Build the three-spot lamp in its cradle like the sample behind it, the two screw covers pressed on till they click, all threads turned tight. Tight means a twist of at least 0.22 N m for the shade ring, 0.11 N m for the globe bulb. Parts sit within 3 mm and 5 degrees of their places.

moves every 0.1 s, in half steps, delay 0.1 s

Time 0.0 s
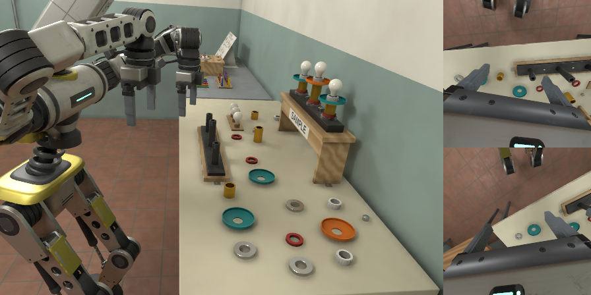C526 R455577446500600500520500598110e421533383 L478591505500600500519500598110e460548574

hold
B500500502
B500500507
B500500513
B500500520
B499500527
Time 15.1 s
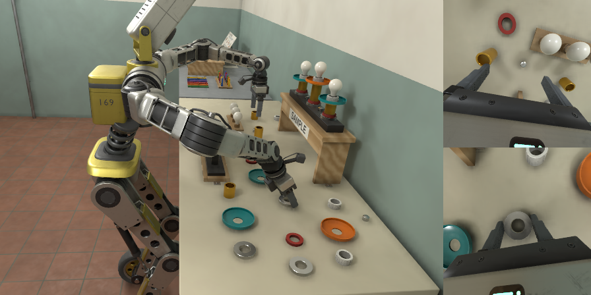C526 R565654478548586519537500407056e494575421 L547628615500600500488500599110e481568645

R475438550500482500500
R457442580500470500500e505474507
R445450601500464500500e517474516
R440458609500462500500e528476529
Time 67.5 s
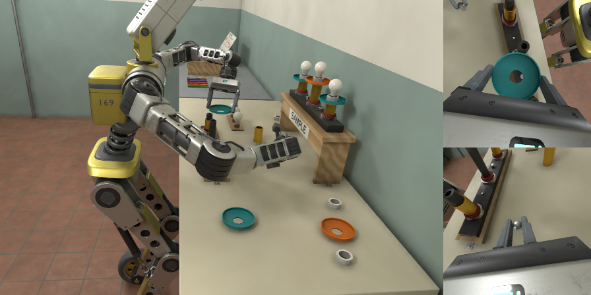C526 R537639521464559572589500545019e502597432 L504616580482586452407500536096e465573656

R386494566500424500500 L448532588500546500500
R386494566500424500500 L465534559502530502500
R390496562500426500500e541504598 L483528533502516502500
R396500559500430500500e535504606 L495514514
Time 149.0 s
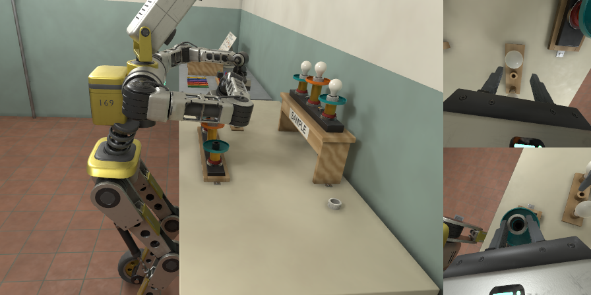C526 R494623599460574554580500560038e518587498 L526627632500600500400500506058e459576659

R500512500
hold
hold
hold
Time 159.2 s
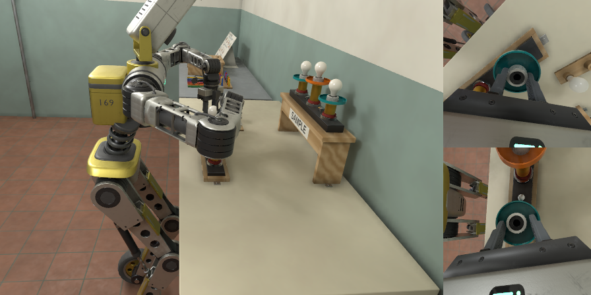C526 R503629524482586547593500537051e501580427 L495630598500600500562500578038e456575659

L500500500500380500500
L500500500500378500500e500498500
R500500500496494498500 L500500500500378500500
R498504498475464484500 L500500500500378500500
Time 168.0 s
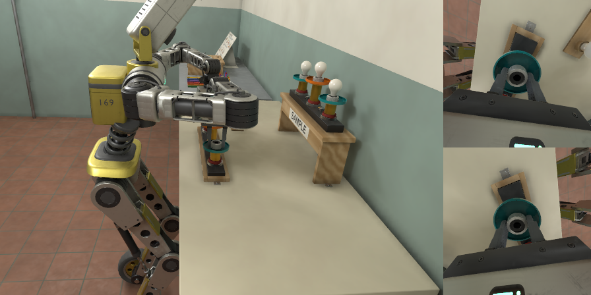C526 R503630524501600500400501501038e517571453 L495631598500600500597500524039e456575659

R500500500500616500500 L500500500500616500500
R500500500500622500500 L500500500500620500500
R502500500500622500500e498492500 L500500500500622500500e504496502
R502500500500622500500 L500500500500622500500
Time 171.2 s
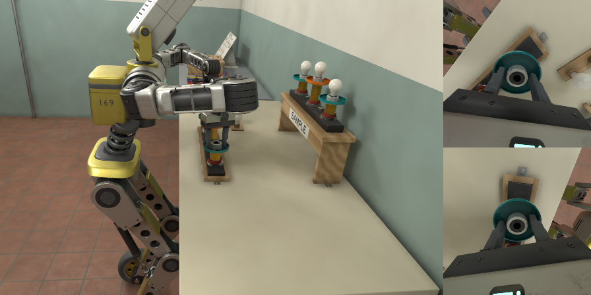C526 R503631524500600500411500455051e515562454 L495631598500600500575500566051e456576659

R500500500500404500500 L500500500500410500500
R500500500500384500500 L500500500500392500500
R500500500500380500500 L500500500500390500500
R500500500500378500500e500502500 L500500500500390500500
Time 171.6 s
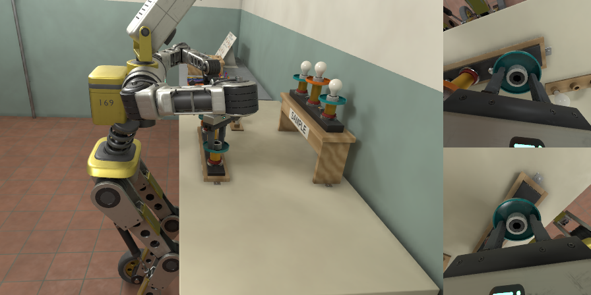C526 R503631524500600500462500408051e516564453 L495631598500600500519500598051e456576659

R500500500500378500500 L500500500500388500500
R500500500500380500500 L500500500500388500500e500492498
R500500500500380500500 L500500500500388500500
R502498500500380500500 L500500500500388500500
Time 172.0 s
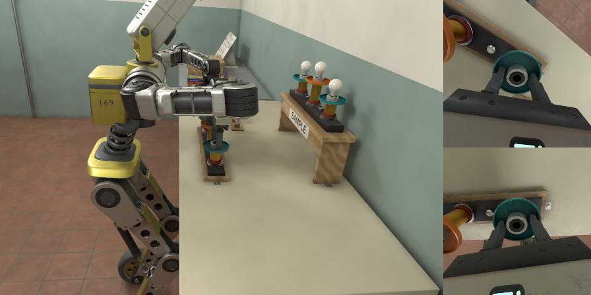C526 R503631524500600500538500408051e516565453 L495631598500600500449500586051e457576659

R500500500498378500500 L500500500500390500500
R500500500500378500500e500502502 L500500500500390500500
R500500500500380500500 L500500500500388500500
R500500500500380500500 L500500500500388500500
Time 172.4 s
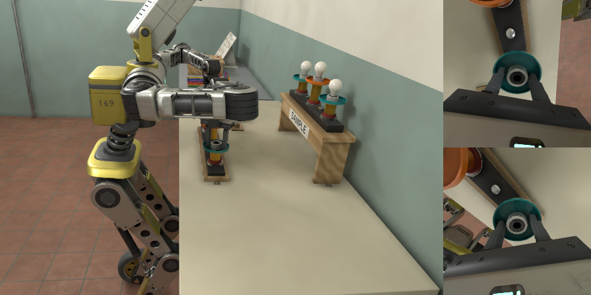C526 R503631524500600500596500472051e516566453 L495631598500600500402500521051e457576659

R500500500500378500500 L500500500500388500500e498494502
R500500500500378500500 L500500500500390500500
R500500500500380500500 L500500500500390500500
R500502500500380500500 L500500500500388500500
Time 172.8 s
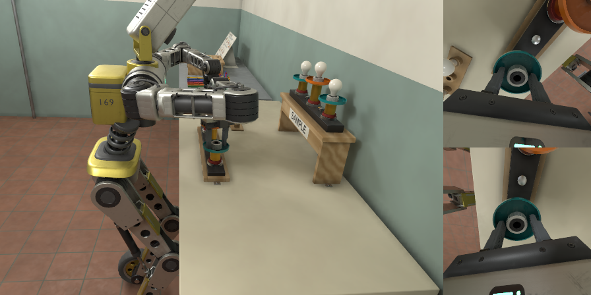C526 R503631524500600500582500558051e516568453 L495631598500600500418500443051e457575659

R500500500500380500500 L500500500500388498500
R500500500498378500500e500500502 L500500500500390500500e502496502
R500500500498378500500 L500500500500390500500
R500500500500380500500 L500500500500388500500
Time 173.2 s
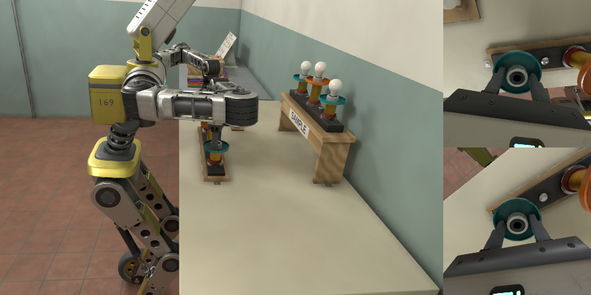C526 R503631524501600500506500600051e516569453 L495631598500600500486500401051e456576659

R500500500500380502500 L498500500500388500500
R500500500500378500500e500502502 L500500500500388500500
R500500500500378500500 L502500500500398500474
R500500500500380500500 L500500500500438500500
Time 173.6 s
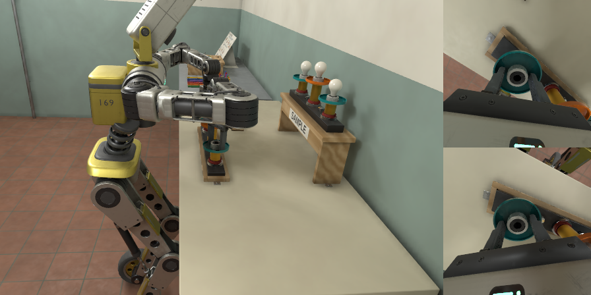C526 R503631524500600500426500567051e516570453 L495631598500600500564500423051e456576659

R500500500500388500474 L500500500500488500500
R500500500498432500500e502504500 L500500500500550500500e502494498
R500500500498486500500 L500500500500596500500
R500500500500550500500e500494504 L500500500500616500500
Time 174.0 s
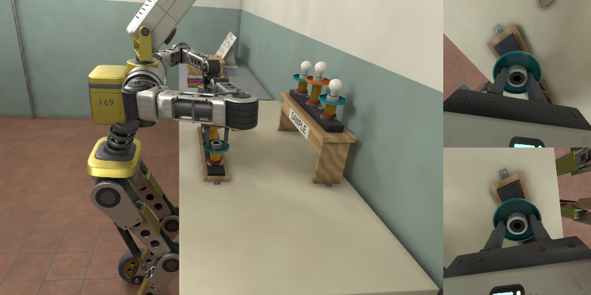C526 R503631524500600500400500500051e517572453 L495631598500600500565500424039e456575659

R500500500500596500500 L500500500502620500500
R500500500500616498500 L500500500502622500500
R500500500500620498500e500494500 L500500500500622500500
R500500500500622500500 L500500500500620500500
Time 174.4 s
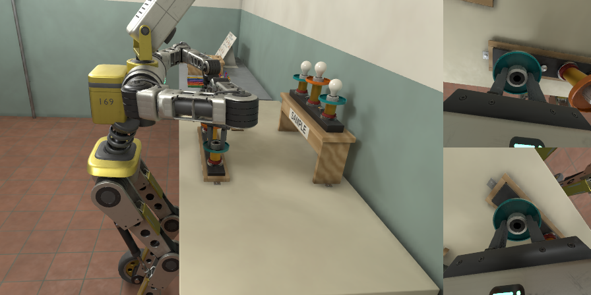C526 R503631524500600500416500554039e517571453 L495631598500600500493500400039e456576659

R500500500500622500500e498490500 L500500500500620500500e502496502
R502500500500622500500 L500500500500620500500
R502500500500620500500 L500500500500622500500
R502500498500620498500 L500500500500622500500
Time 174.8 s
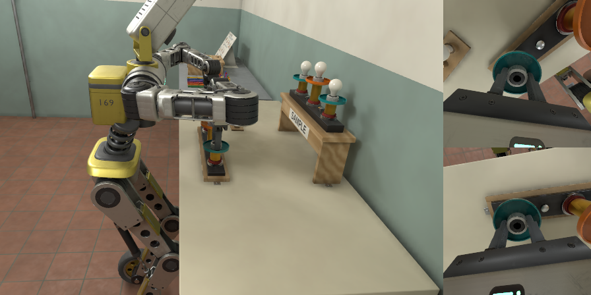C526 R503631524500600500490500600039e516569453 L495631598500600500418500442039e457576659

R502500498500622498500e498490500 L500500500500620500500
R502500498500622498500 L500500500500620500500e500496500
R500500498500622498500 L500500500500622500500
R500500498500622498500 L500500500500622500500
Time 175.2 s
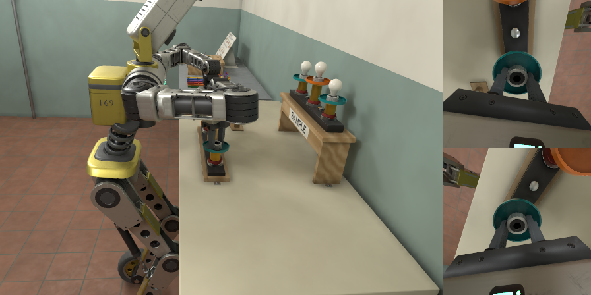C526 R503631524500600500571500570039e516568453 L495631598500600500404500527039e457576659

R500500498500620498500 L500500500500620500500
R500500498500620498500 L500500500500620500500e498498502
R500500498500622498500 L500500500500620500500
R500500498500622498500e498490500 L500500500500622500500
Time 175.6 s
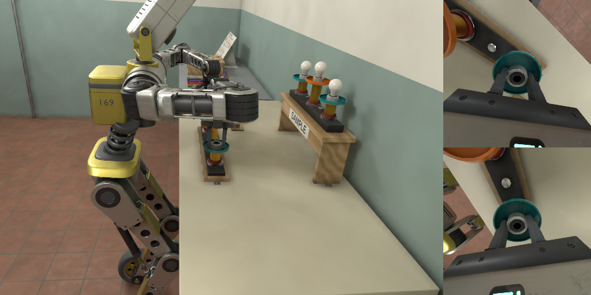C526 R503631524500600500599500488039e516567453 L495632598500600500461500592039e457576659

R500500498500620500500 L500500500500614500500
R500500498498620500500 L500500500500572500500
R498500498498622500500 Le500490498
R498500498500622500500e498486502
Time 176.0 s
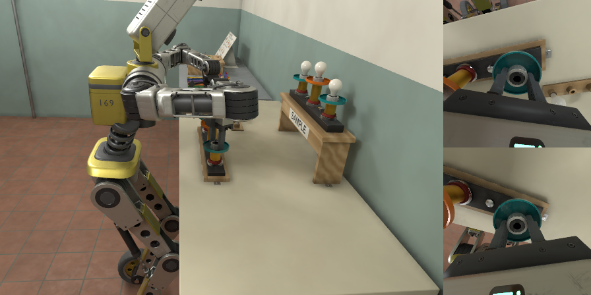C526 R503631524500600500553500415039e516566453 L495632598500600500533500594039e456577659

R498500498500620500500 L500500500500504500500
R498500498500620500500
R498500498500622500500
R498500500500622500500
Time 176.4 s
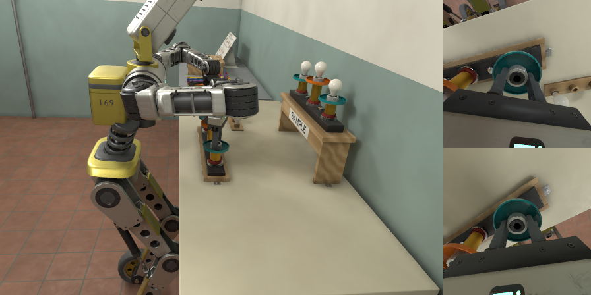C526 R503631524500600500456500410039e516564454 L495632598500600500535500594039e456575659

R498500500500612500500e500490504
R500500500500572500500
hold
hold
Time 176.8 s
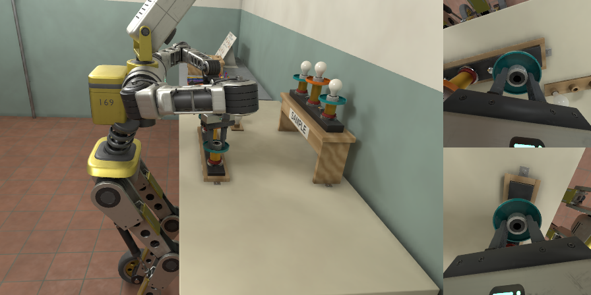C526 R503631524500600500411500454039e516563454 L495632598500600500536500593039e456575659

R500500500500500500500
hold
R500500500500500500512 L500500500500506500500
R500500500500496500500 L500500500500526500500
R500500500500494500500 L500500500500546500500
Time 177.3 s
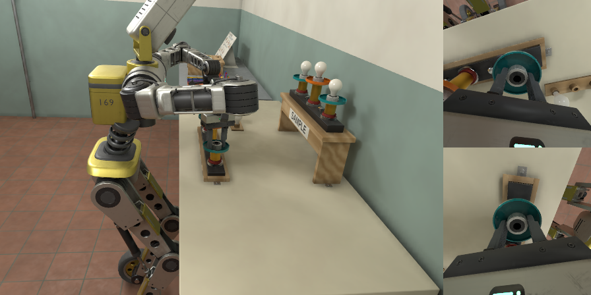C526 R503631524500600500411500455051e516563454 L495632598500600500538500592039e456575659

L500500500500536500500
hold
hold
hold
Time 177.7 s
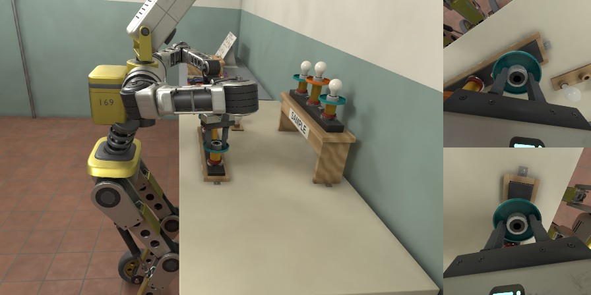C526 R503631524500600500412500453051e516563454 L495632598500600500556500583038e456575659

hold
R500500500500456500500 L500500500500526500500
R500500500500420500500 L500500500500548500500
R500500500500440500500 L502500500500538500500
L500500500
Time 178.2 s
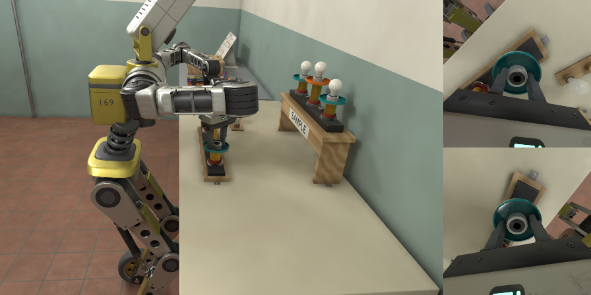C526 R503631524500600500433500426051e516564454 L495632598500600500570500571039e456575659

L500500500500506500500
R500500500500500500500
hold
R500500500500494500500 L500500500500504500514
R500500500500458500500
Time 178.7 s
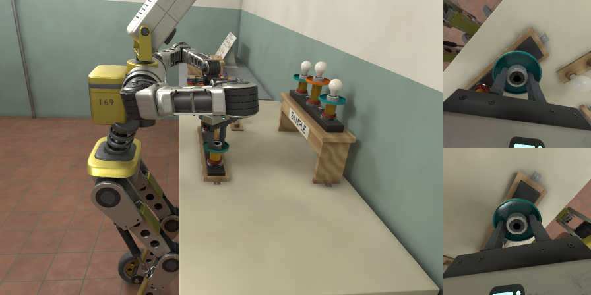C526 R503631524500600500436500423051e516564454 L495632598500600500572500569038e456575659

R500500500500426500500e500502502
R500500500500442500500
hold
hold
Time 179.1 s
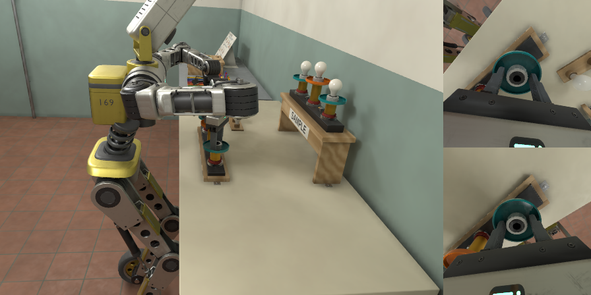C526 R503631524500600500468500405051e516564453 L495632598500600500573500568052e456575659

R500500500500500500500
hold
R500500500500494500500 L500500500500496500500
R500500500500458500500 L500492500500480500500
R500500500500418500500 L500484500500460500500
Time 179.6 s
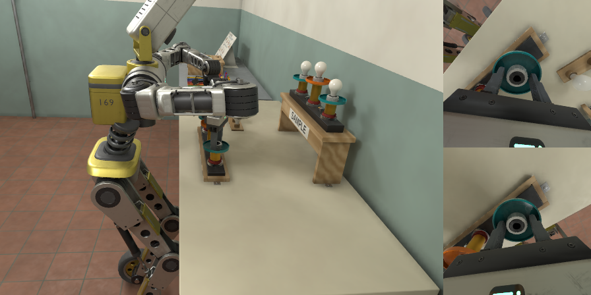C526 R503631524500600500472500404051e516564453 L495632598500600500573500569052e456575659

R500500500500400500500 L500478500500444500500
R500502500500396500500e500502502 L500472502500436500500
R500502500498396500500 L505464512500444500500
R500500500500396500500 L513462529500458500503
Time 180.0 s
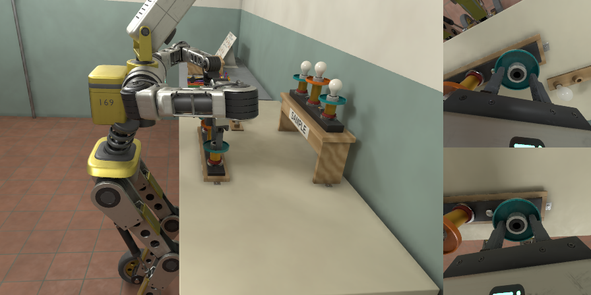C526 R503631524500600500538500407051e516566453 L495627598500600500542500591052e456574659

R500500500500396500500 L529474559500462500500
R500500500500396500500 L540488588500460500500
R500498502500394500500 L549502605500458500500
R500500500500402500475e500502500 L550510611500456500500
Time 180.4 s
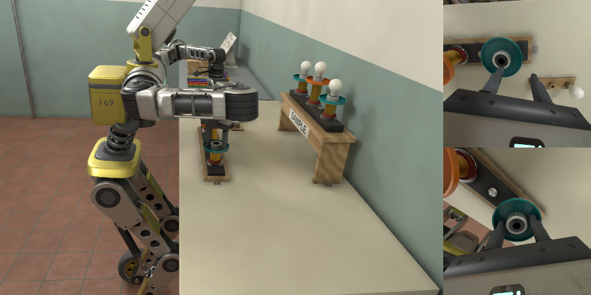C526 R503631524500600500595500469051e516568453 L502621613500600500508500600055e447574662

R500500498500442500500 L552514613502454500500
R500500500500492500500 L552514613502454500503
R500500500500550500500 L552514613502454500500
R500500500500596500500 L552514611502454500500
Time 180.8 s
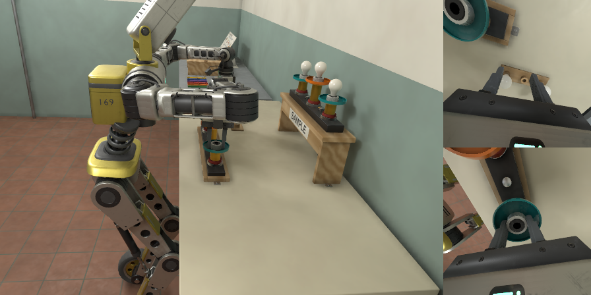C526 R503631524500600500600500501038e516567453 L511624634500600500478500598055e445575662

R500500500500616500500e498488502 L550518609502456498500
R500500500500620500500 L547522599500460498500e529498493
R500500500500620500500 L536526573502470498500
R500500500500620500500 L524524544502482498500
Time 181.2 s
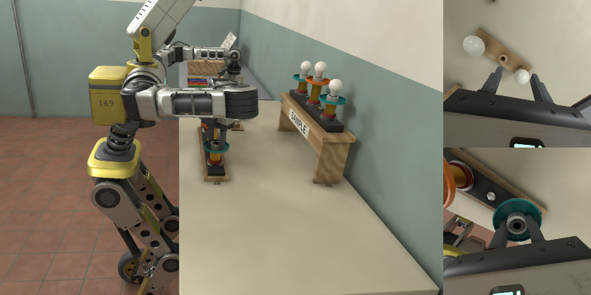C526 R503631524500600500572500431038e516566453 L521628657500600499448501585058e450576661

R500500498500620500500 L510518519502492500500
R500500498500620500500
R500500498500622500500
R500500498500614500500e498492500
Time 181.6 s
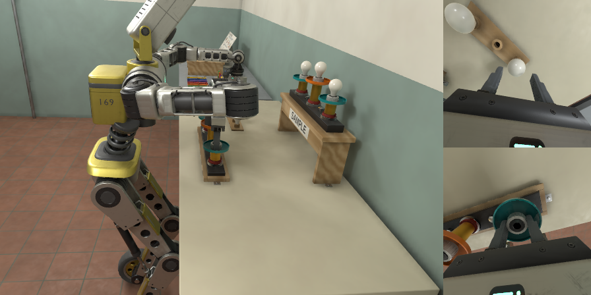C526 R503631524500600500492500400038e516565454 L524631664500600500440500580058e452576661

R500500498500572498500 L500500500
R500500498500530500500
hold
R500500498
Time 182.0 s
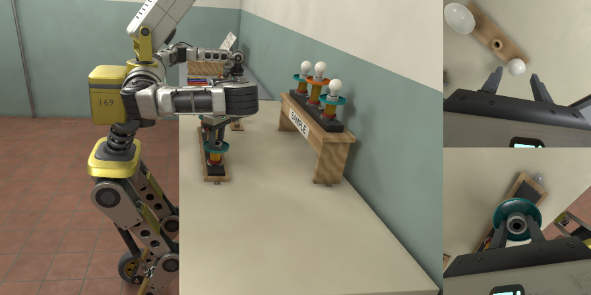C526 R503631524500600500442500418039e516564454 L524631664500600500440500580058e452576661

R500500498500502500514 L502504498
L502524498
L502544498
L500550500
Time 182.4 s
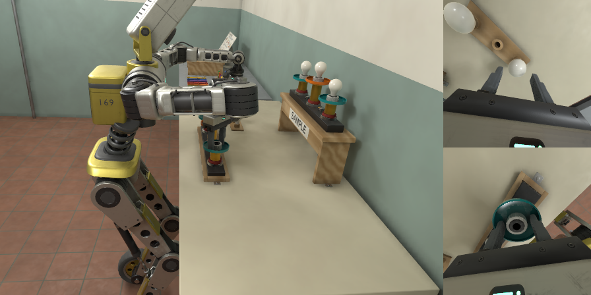C526 R503631523500600500441500419053e516564453 L525633663500600500441500580058e453577660

L500544500
L500528500
L500514500
hold
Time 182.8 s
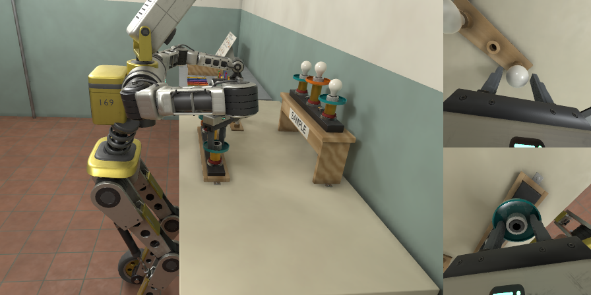C526 R503631524500600500441500419053e516564453 L525642663500600500440500580058e453579660

hold
L500500500500500500478
hold
hold
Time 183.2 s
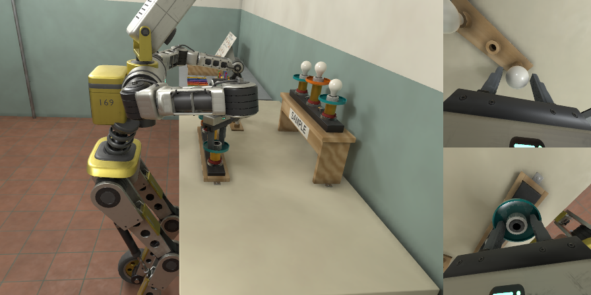C526 R503631524500600500441500419053e516564453 L525642663500600500440500580057e453579660

hold
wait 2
R500470500 L500474500
R500436500 L500446496
R502402500 L496426478500504500500
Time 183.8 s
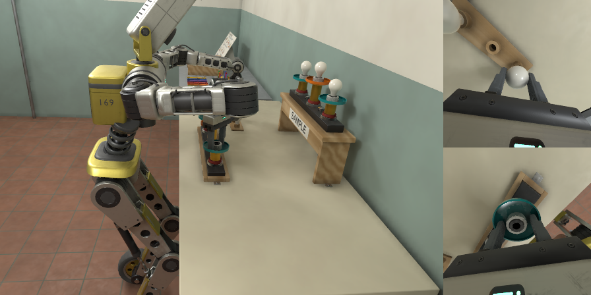C526 R503629524500600500441500419053e515563453 L525641663500600500441500580043e453579660

R506384499 L492426453500508500500
R516390495 L489432423500512500500
R533414489 L485442396498516500500e502482498
R560462481 L484450384498518502500e508480497
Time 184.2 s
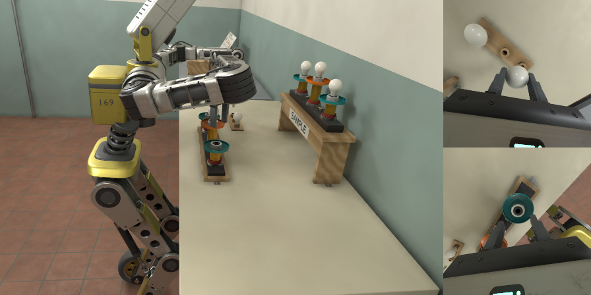C526 R505607523500600501441501419053e512553451 L523625654500600500445500583043e452576661

R583510475 L483454380500520502500
R599548471 L483456380500520502500
R605566467e505540484 L483454378498520500500
R599582469 L483454378498520500500
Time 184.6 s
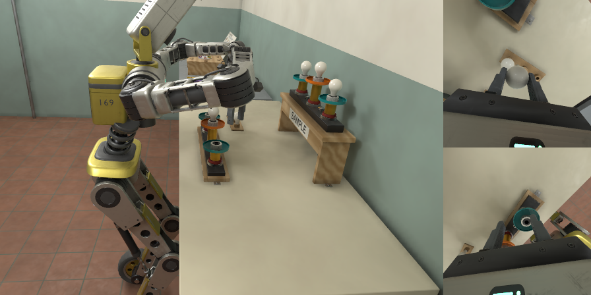C526 R521606518500600500441500419053e511556447 L520615628500600501457499590043e456572659

R585588473 L483456378500518502500
R556580485 L485456378500518502500e565468466
R527562492 L485454380498520500500e566458456
R508534499 L483454380498520500500
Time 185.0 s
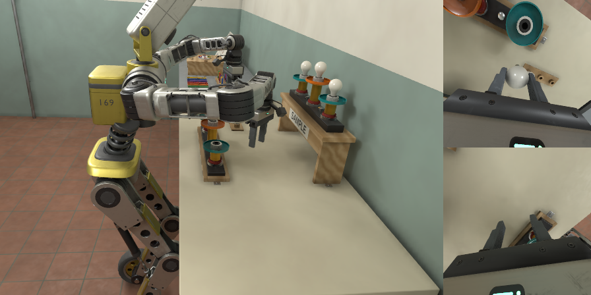C526 R539623513499600500441500419053e513565446 L516605602500600501470499596043e468566654

R502512500 L483454380498520500500
L483456380498520500500
L483456382498518502500
L484462392500516502500e554458418
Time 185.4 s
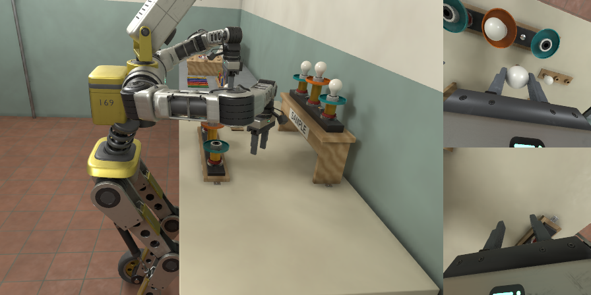C526 R540627513500600500441500419053e513567446 L512594573500600500487500599043e487555636

L487474402500516500500e543464422
L488504409498516500500e539482429
L488536411498516500500
L486558406500514500500
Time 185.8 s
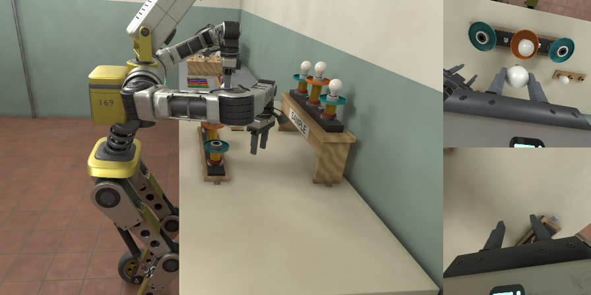C526 R540627513500600500441500419053e513567446 L509590555500600500497500600043e494550623

L485568398500516500500
L485572400498516500500
L488572411498514500500
L492562437498510500500
